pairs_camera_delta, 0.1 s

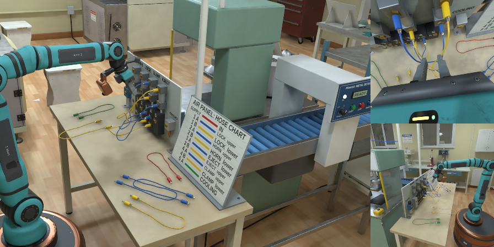R -246 -150 1916, 34 76 56, 50 35 -79, 26. Camera 984, 5 -90 -44

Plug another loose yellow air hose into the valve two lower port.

position x=-63 y=+27 z=+37 rotation rx=+1.6 ry=-0.4 rz=-0.2
